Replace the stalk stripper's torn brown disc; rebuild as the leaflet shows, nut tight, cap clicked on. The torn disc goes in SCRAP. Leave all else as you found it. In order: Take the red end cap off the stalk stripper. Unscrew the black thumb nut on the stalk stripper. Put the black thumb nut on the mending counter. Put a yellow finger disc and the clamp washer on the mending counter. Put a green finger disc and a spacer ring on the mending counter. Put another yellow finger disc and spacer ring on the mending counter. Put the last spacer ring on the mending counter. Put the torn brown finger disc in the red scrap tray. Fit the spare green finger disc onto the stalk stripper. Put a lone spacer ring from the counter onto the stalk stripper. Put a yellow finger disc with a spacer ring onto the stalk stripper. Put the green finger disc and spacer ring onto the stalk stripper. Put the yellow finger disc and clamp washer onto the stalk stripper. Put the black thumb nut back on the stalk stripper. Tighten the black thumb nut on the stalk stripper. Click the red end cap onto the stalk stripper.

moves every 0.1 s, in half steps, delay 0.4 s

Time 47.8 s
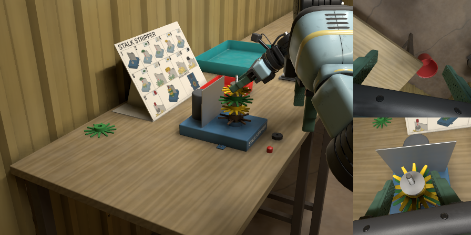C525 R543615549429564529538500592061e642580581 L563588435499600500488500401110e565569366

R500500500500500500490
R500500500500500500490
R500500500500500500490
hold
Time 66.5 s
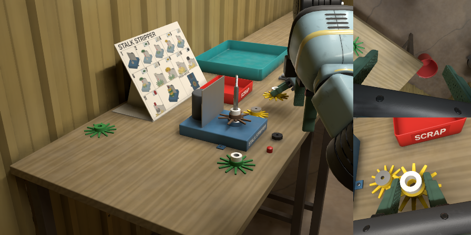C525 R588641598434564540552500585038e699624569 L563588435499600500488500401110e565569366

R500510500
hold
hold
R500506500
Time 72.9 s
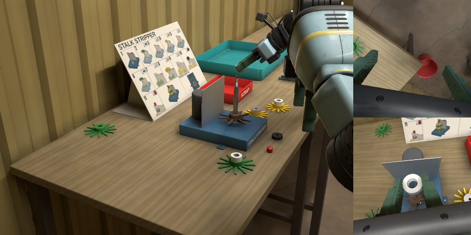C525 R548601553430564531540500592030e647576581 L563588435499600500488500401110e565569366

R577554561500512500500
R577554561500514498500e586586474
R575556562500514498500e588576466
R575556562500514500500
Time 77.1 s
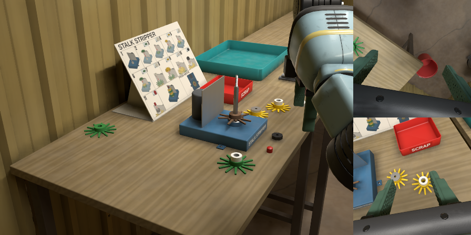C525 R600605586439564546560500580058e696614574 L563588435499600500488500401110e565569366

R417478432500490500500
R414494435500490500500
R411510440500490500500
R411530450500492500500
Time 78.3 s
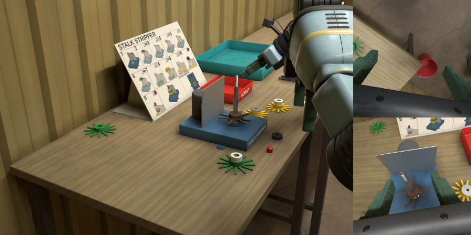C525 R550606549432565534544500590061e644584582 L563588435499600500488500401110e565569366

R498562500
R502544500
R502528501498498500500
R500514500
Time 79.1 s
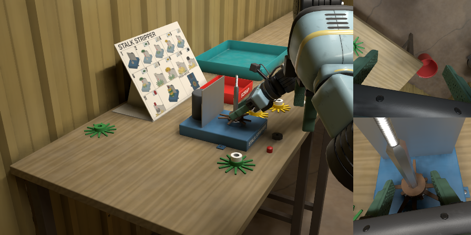C525 R543638548429564529538500593061e641591582 L563588435499600500488500401110e565569366

R500500500500500500460
R500500500500500500460
R500500500500500500490
R500500500500500500490
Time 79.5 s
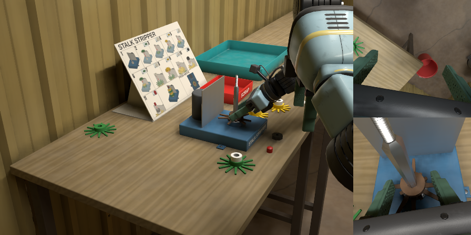C525 R543639549429564529538500593060e641591582 L563588435499600500488500401110e565569366

R500500500500500500490
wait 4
R500484500
R500464500
R500436500
R500416500
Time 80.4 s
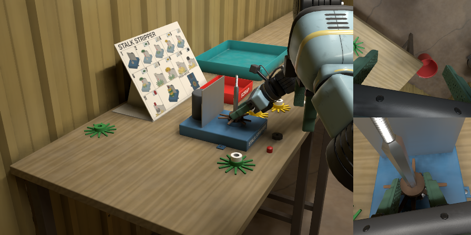C525 R543639549429564529538500593038e641591582 L563588435499600500488500401110e565569366

R498406500
R498404500e497480497
R498404499
R498410500
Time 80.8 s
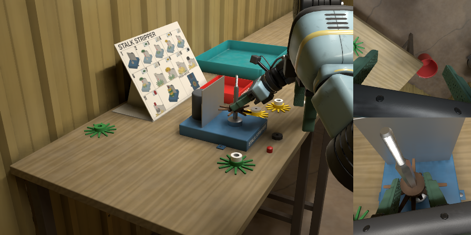C525 R544629549429564529538500593038e642589582 L563588435499600500488500401110e565569366

R498428500
R500454500
R500478500
hold
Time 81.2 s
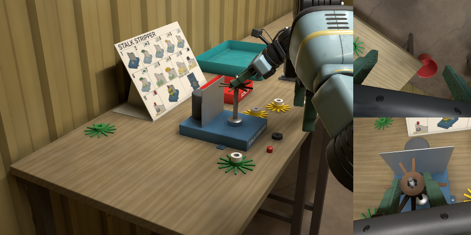C525 R543608549429564529538500593038e642584582 L563588435499600500488500401110e565569366

hold
hold
R500500500
R499494504
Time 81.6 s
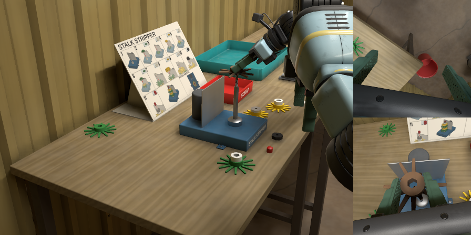C525 R544600549429564529538500593038e641580581 L563588435499600500488500401110e565569366

R500484510500502500500
R502486533500504500500
R502496565500506498500
R502514592497510497500
R503528604497512497500
R504536606499512496500
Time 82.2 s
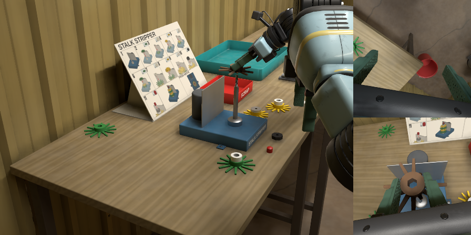C525 R543598550430565529539500592038e641580581 L563588435499600500488500401110e565569366

R506540608499514496500
R506542606499516494500
R504544606497516495500
R504546606497516497500
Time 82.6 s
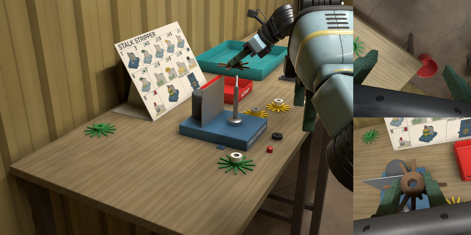C525 R544602570433567533545500589038e648583583 L563588435499600500488500401110e565569366

R505546604497516497500e501516504
R505546602499516496500
R505550604499516494500
R505550602497514497500
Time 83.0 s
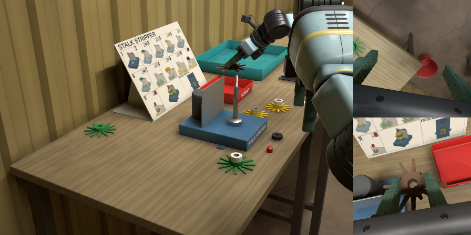C525 R544611593440570539555500584038e652587584 L563588435499600500488500401110e565569366

R504550600497512497500
R505552596497512497500
R503554588497512497500
R503546569500508498500
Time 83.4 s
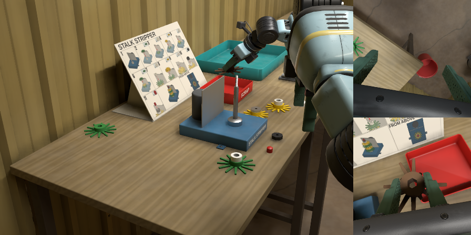C525 R545621616448573544564500577038e651589584 L563588435499600500488500401110e565569366

R500534541500504500500e479512497 Le500498500
R500522518500502500500
R500510506
hold
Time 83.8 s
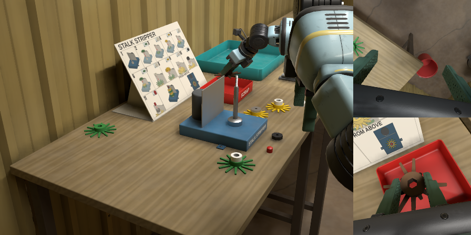C525 R546633635453576546570500571038e645589583 L563588435499600500488500401110e565569366

hold
hold
R493508498
R489520497
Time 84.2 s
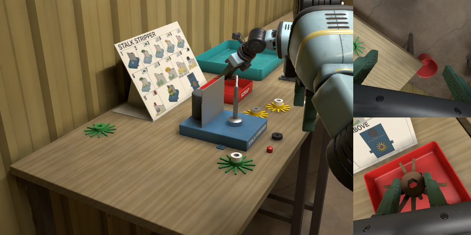C525 R546637639454576547571500570038e642591582 L563588435499600500488500401110e565569366

R489536499500498500500
R496546499
R500548498
R500544500
R500532500
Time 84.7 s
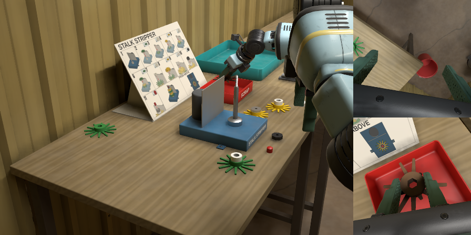C525 R545639639454576547571500570038e641591582 L563588435499600500488500401110e565569366

R500522500
R500510500
hold
hold
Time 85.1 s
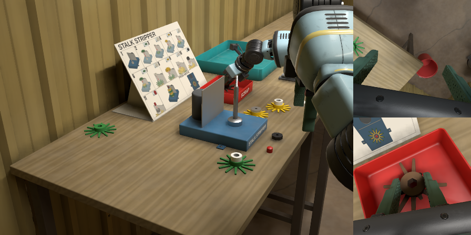C525 R544649639454576546571500571038e639593582 L563588435499600500488500401110e565569366

hold
R500500500500500498514
R500500500500500498511
hold
R500498498
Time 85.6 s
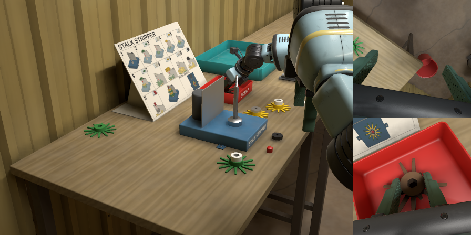C525 R544651639453575547571500571038e638594582 L563588435499600500488500401110e565569366

R500496498500500500513
R500486500
R500472500
R500450502500502500500
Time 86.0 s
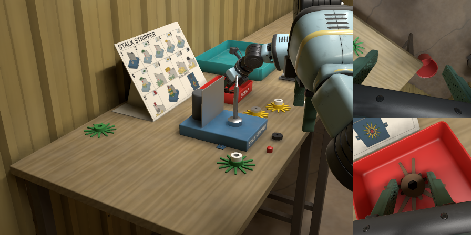C525 R544651639454576547571500571049e638594582 L563588435499600500488500401110e565569366

R501430504500504502500
R500412510503506503500
R502400518505510503500
R501392522505514505500
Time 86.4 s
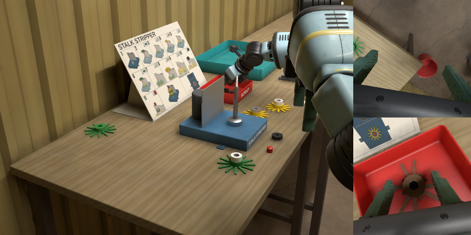C525 R544648639454576547571500571062e639593582 L563588435499600500488500401110e565569366

R501390522505516505500
R501390522507516504500
R501390520508516506500
R503390520508518506500
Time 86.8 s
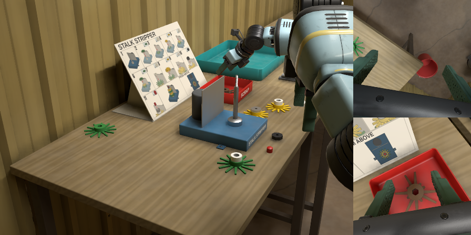C525 R544630641455574550574500567062e640588582 L563588435499600500488500401110e565569366

R503390520507516504500
R502394516507514504500
R501406512507512502500
R500430510504508501500
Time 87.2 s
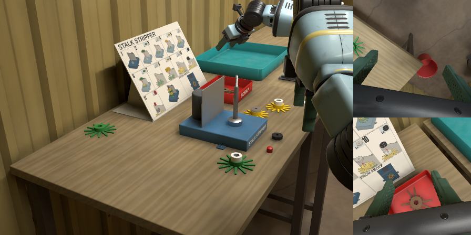C525 R545606646458569558581500559062e637581580 L563588435499600500488500401110e565569366

R500458506502504501500
R501480504502502501500
hold
hold
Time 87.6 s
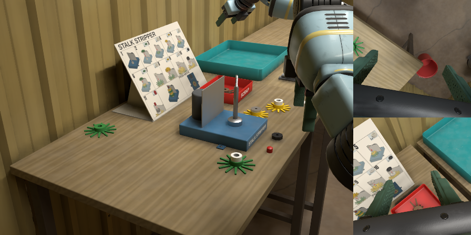C525 R546584649462565566587500550062e630572575 L563588435499600500488500401110e565569366

hold
hold
B501500501
B505502508
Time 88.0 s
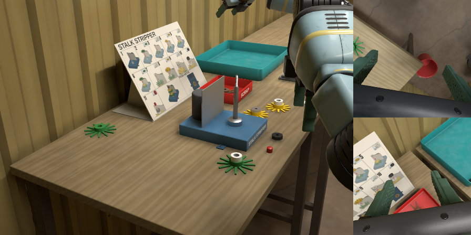C525 R546578650463564567588500548062e627569574 L563588435499600500488500401110e565569366

B514505522
B524508539
B532511553
B538514562
B542516568
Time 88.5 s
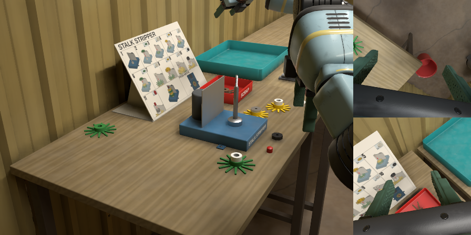C525 R542579648462564567587500549062e626569573 L562588433499600500489500401110e565569365

B543517570
B541516568
B537515561
B531512551
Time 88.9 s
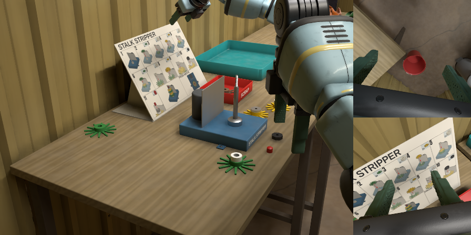C525 R494579620452564559578500563062e593569562 L549588412499600500506500400110e564569348

B523508538
B513504522
hold
hold
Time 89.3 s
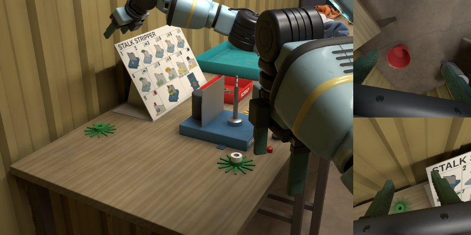C525 R443579576441564549564500577062e551569538 L538589382500600500525500403110e565569322

hold
hold
hold
hold
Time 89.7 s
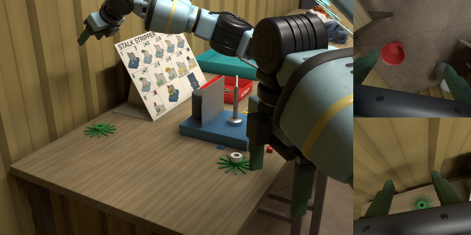C525 R431579562439564546560500580062e537569527 L536589374500600500530500405110e567569313

hold
hold
hold
hold
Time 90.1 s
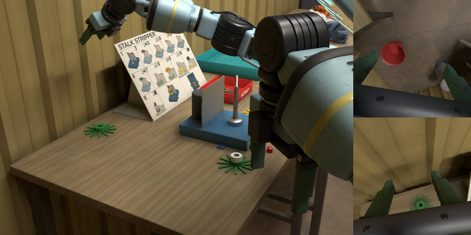C525 R431579563439564546560500580062e538569528 L536589375500600500530500405110e567569313

hold
Re504488499
hold
Re507480496
hold
Re504480493
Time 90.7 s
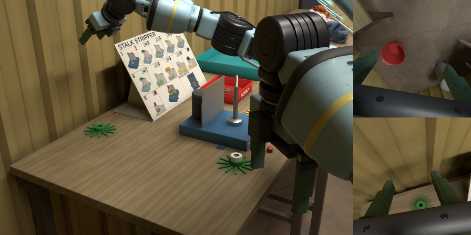C525 R431579563439564546560500580062e537569528 L536588375499600500530500405110e567569313

Re504480493
Re504480493
Re504482493
Re502482491
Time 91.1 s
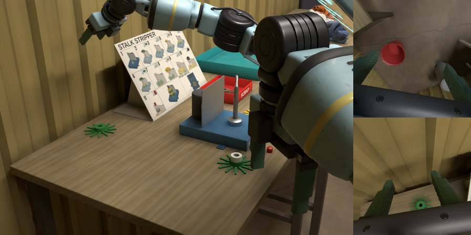C525 R431579563438564546560500580062e538566527 L536589375499600500530500405110e567569313

hold
hold
hold
R500516502
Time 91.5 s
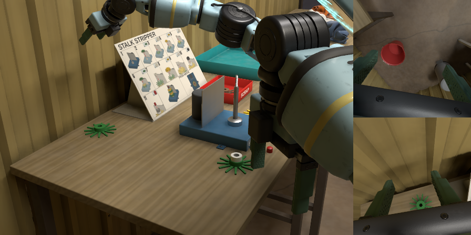C525 R431579563438564546560500580062e539562526 L536588375499600500530500405110e567569313

R500534500
R500562500
R500586498500502500500
R500604498
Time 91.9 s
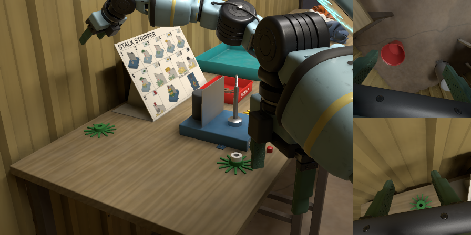C525 R431578563438564546560500580062e539560525 L536588375499600500530500405110e567569313

R499610496500502500500
R499612496500502500500
R500614498500502500500
R500610498500502500500
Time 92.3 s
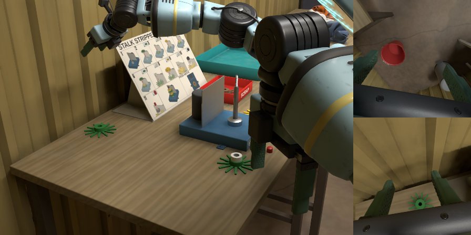C525 R431591563439564547561500580062e541564529 L537588375499600500530500405110e567569313

R500610498500504500500
R499604496
R499596496
R500570498
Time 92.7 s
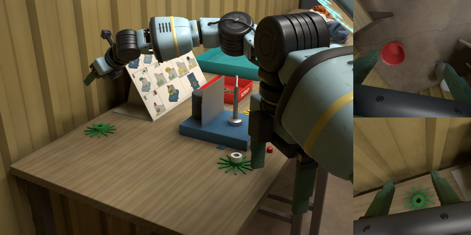C525 R431615562440564548562500578062e541571532 L536588375499600500530500405110e567569313

R500542500
R500518500
hold
R500500498
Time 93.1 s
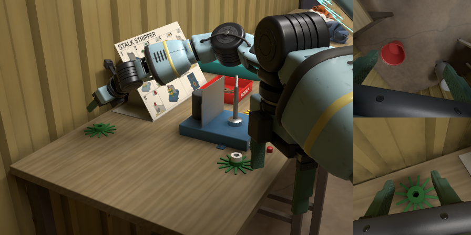C525 R431637562441564549564500577062e536578530 L536588375499600500530500405110e567569313

hold
R500502500
R498512499500492500500
R497524497500484500500
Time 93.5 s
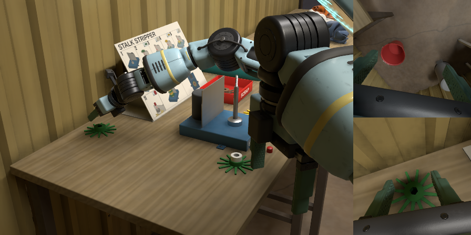C525 R431643562441564549563500577062e535580529 L536588375499600500530500405110e567569313

R497534497500478498500
R495538495500478498500
R495534497498486500500
R500528498
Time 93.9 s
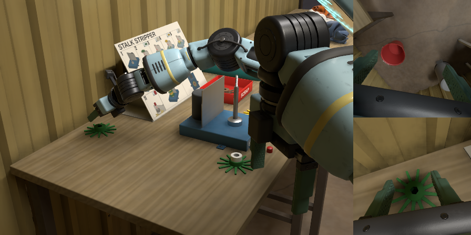C525 R430644561440564548562500579062e535581529 L536588375499600500530500405110e567569313

R500514500
R500504500
hold
R500500500500500500460
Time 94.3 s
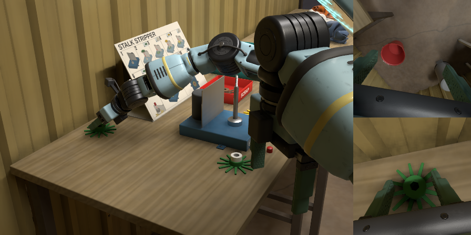C525 R429652560434565539550500586062e535584530 L536588375499600500530500405110e567569313

R500500500500500500460
R500500500500500500460
R500500500500500500460
R500500500500500500490
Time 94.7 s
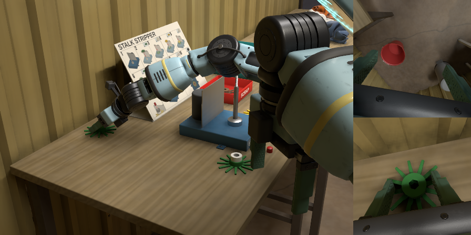C525 R429653560434564538550500587062e535585530 L536588375499600500530500405110e567569313

R500500500500500500490
R500500500500500500490
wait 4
R500486500
R503472497
R516458482
R530450464
